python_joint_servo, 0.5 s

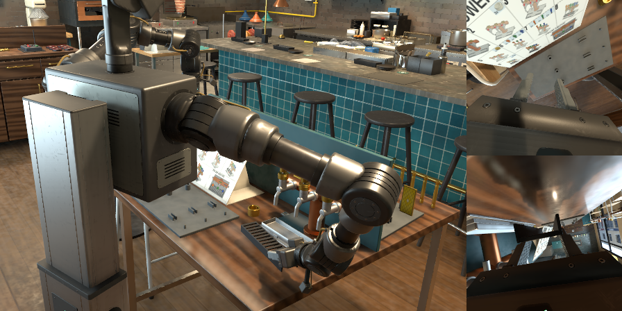R joints 45 76 -117 109 21 21 -138, 331 -325 69, 41 79 -45, -89 46 0, 56. L joints 113 23 -121 78 -73 25 -96, 610 261 312, 0 0 -100, -86 -51 0, 44. Torso joints 807. Base. Camera -696 -880 817, 76 54 -36, 59 -81 2
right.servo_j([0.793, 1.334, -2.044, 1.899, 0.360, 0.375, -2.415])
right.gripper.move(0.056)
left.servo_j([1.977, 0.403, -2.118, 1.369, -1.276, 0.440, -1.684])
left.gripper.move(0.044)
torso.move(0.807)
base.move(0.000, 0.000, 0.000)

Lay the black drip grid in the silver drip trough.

right.servo_j([0.845, 1.403, -1.988, 1.603, 0.247, 0.792, -2.370])
right.gripper.move(0.047)
left.servo_j([1.976, 0.401, -2.119, 1.365, -1.276, 0.441, -1.686])
